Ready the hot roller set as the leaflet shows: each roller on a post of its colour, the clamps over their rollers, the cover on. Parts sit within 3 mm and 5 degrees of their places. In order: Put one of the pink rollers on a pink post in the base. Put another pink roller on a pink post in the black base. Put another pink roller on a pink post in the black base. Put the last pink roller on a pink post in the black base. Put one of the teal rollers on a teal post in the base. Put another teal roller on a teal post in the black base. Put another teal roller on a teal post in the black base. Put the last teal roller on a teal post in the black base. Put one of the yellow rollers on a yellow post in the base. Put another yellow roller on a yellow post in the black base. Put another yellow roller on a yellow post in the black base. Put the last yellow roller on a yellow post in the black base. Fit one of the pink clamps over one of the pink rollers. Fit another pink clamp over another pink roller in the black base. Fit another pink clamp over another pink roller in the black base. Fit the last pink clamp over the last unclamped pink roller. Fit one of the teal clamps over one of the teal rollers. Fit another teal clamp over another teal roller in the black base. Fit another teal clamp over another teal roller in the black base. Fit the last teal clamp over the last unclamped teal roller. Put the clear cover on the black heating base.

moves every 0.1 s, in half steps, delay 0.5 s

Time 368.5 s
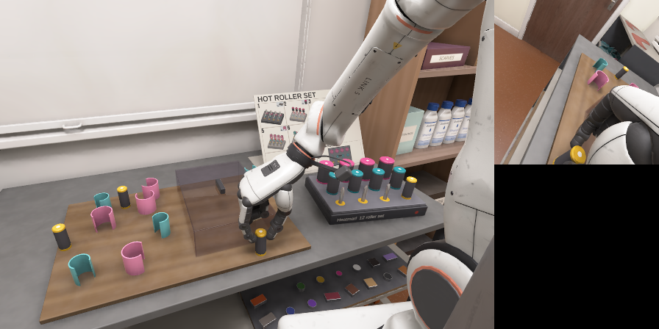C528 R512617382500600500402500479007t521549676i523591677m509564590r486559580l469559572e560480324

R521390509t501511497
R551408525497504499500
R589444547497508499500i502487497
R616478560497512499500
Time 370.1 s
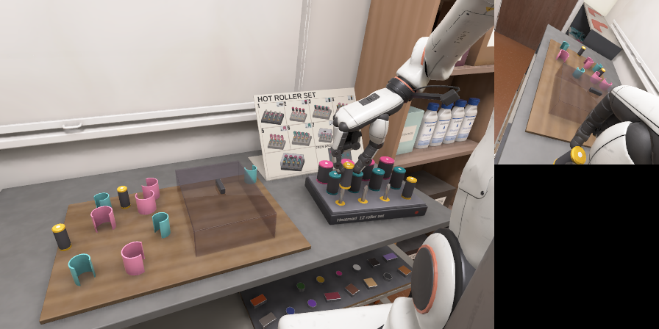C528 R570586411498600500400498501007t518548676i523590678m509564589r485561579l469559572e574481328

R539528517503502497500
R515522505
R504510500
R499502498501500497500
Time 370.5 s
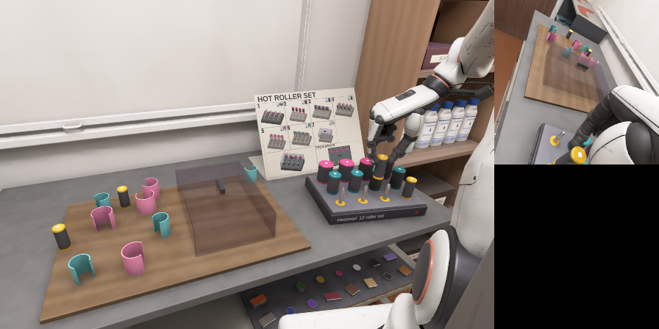C528 R596587424499600499401499511007t518548676i523590678m509564589r485561579l469559572e585488341

hold
hold
hold
R499498498
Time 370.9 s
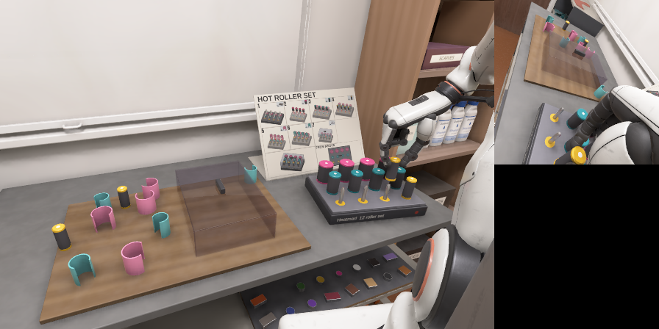C528 R605592429499600500401499513007t518548676i523590678m509564589r485561579l469559572e591493347

hold
R499498496
hold
hold
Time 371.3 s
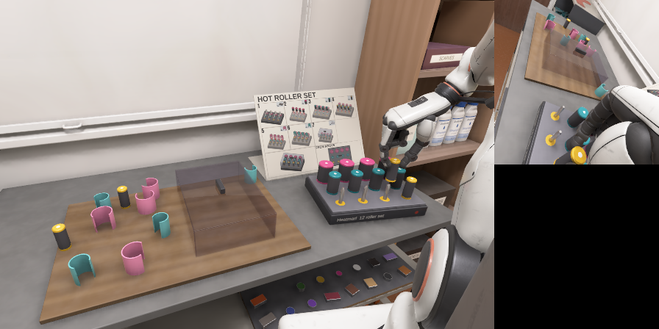C528 R605592429500600500401500513007t518548676i523590678m509564589r485561579l469559572e590493346

R499498498
R499500498
R499508496501500504500
R500518494503500507500
R500520494
R499518496
R499524498
R499534498
R499540498
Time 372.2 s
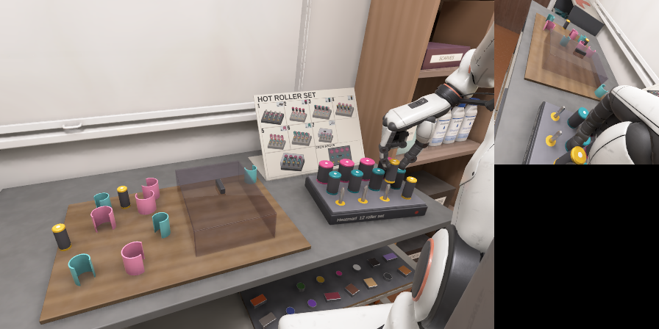C528 R605594428498600501401498513007t518548676i523590678m509564589r485561579l469559572e591493347

R499540496t500511497
R499534496
R499526498
R497512499
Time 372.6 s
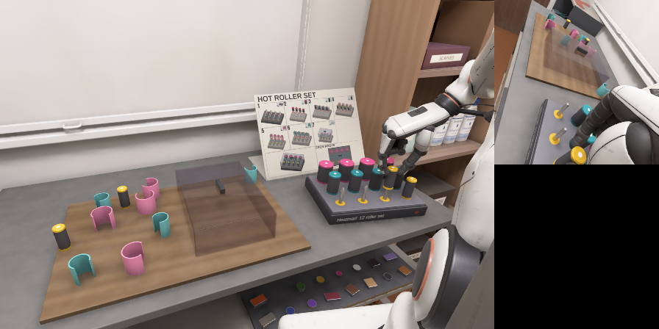C528 R605599428497600501401497513007t518548676i523590678m509564589r485561579l469559572e592494348

hold
hold
hold
R499498498
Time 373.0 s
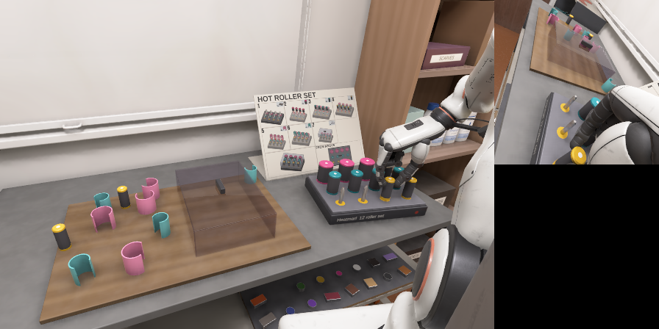C528 R605608428497600501401497513008t517548676i523589677m509564589r485561579l469559572e594496351

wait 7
Rt501509498i501492498
Rt500502499i500498499r501500500l499500500
Rt500499500i500501500
Rt500499500i500501500
Rt500498500i500502500
Rr499500500l501500500
R499494498
R499478498t501498500m500499502r499499501l501499501
R492460497t502495500i499501500m500499507r500500505l500500504
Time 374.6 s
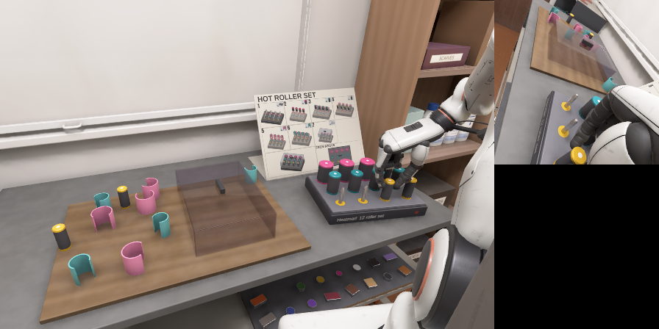C528 R605608428497600501401497513010t517546676i523591678m509564589r486561579l468559572e594497351

R467444491499500498500t503495500m500497511r500498505l501499505
R434440485t503497501m500499509r500497509l502497508
R397458478499500496500i499501501m499501505r500498507
R373484472m500500503r500501505l500500504
R362496470499500498500t501500500m500499505r500500503l500500503
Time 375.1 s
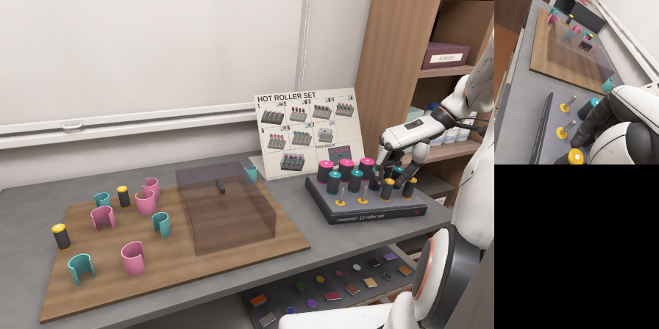C528 R605606428497600501401497513013t517543676i523592677m509564590r486560580l468559573e594496350

R364498469499500498500m500500503r500500503
R364498469m500501503
R366498470r500499501l501499501
R364498469r500499501
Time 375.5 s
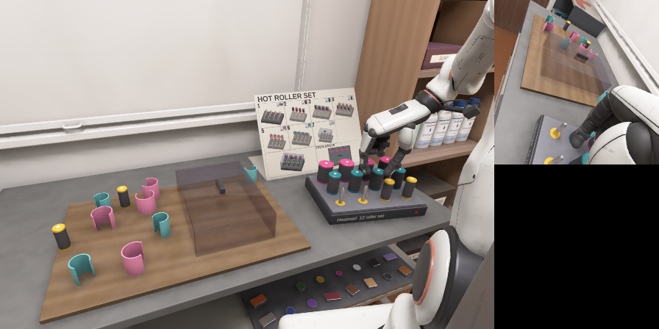C528 R588596425499600501401499513018t520539677i522595678m509562600r486558590l470556581e585489343

R366498468
R367498468
R366498468
R366498470
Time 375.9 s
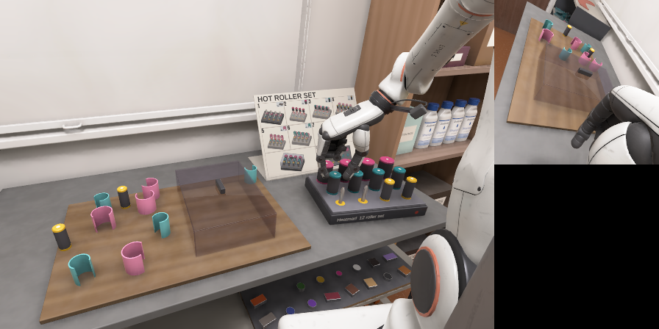C528 R559596419502600500401502513018t521539677i521595679m509562605r486558593l469556584e573482333

R364498471
R366498468500500504500
R366498470
R366498470
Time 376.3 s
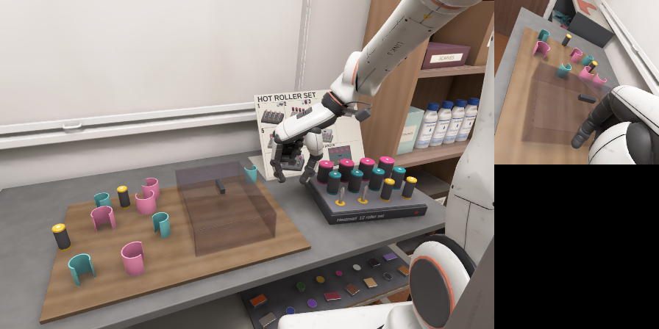C528 R529596412502600500401502513018t521539677i521595679m509562605r486557594l470555585e565480325

R366498470
R364498469
R364498469
R368498470
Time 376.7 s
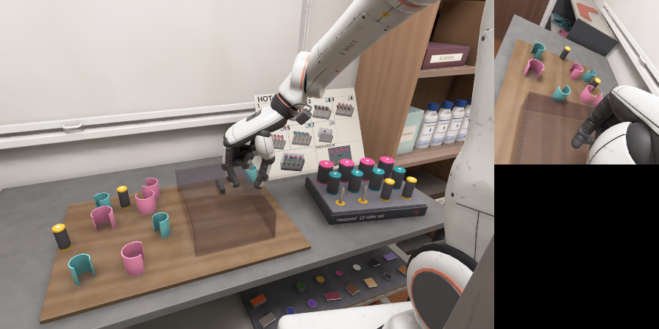C528 R499596406502600499401502513018t521539677i521595679m509562605r486557594l470555585e559479323

R366498470
R367498472
R364498471
R364498471
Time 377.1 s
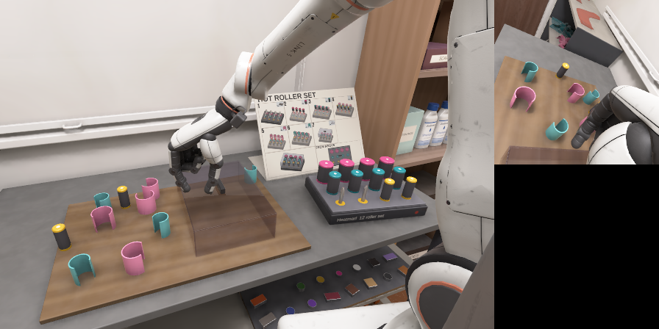C528 R469596400502600499401502513018t521539677i521595679m509562605r486557594l470555585e552481326

R364498471
R366500470
R373504472
R390512476
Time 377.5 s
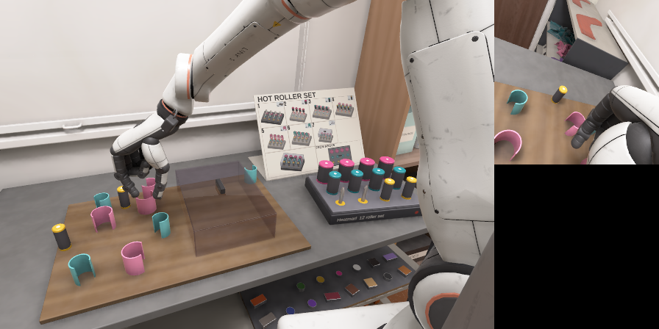C528 R440596394502600499401502513018t521539677i521595679m509562605r486557594l470555585e540485330

R413522480
R451530489
R481528495
R496516500
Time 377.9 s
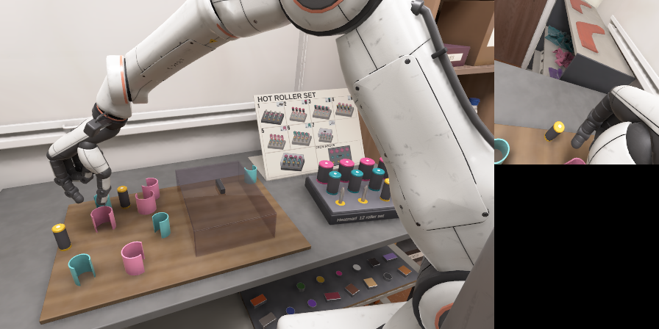C528 R411596388502600499401502513018t521539677i521595679m509562605r486557594l470555585e524493334

hold
hold
R503498501
hold
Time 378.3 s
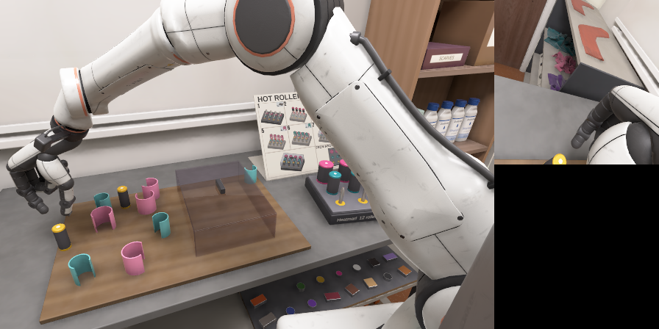C528 R395601385502600499401502513018t521539677i521595679m509562605r486557594l470555585e511503335

hold
R504498500
hold
R504496500
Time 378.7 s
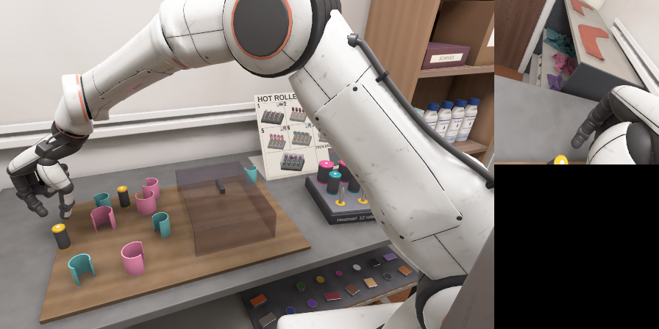C528 R394603385500600500401500513018t521539677i521595679m509562605r486557594l470555585e511504336

hold
hold
R501502497
R497518497
R493534498
